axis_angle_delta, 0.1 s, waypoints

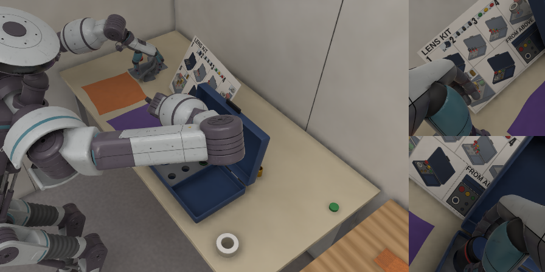R 615 -115 84, 1 -1 -100, 100 -6 1, 46, tips 21 22 153, 30 89 154, 6 89 154. L 672 231 183, 0 0 -100, -91 42 0, 61, tips 22 -18 153, 30 -99 155, 6 -98 154. Base. Camera -86 -1047 1263, 46 53 -72, 77 -64 2

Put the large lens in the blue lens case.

right position: -0.1 0.0 -0.1; rotation: -0.24 0.75 0.62 0.7; gripper: 3.1; thumb: 0.1 1.9 -0.3; index: 0.0 -1.3 -0.3; middle: 0.0 -0.8 -0.2
left position: 0.0 0.0 0.0; rotation: -0.55 -0.34 -0.76 0.5; gripper: 6.1; thumb: 0.0 -0.1 0.0; index: 0.0 0.0 0.0; middle: 0.0 0.1 0.0
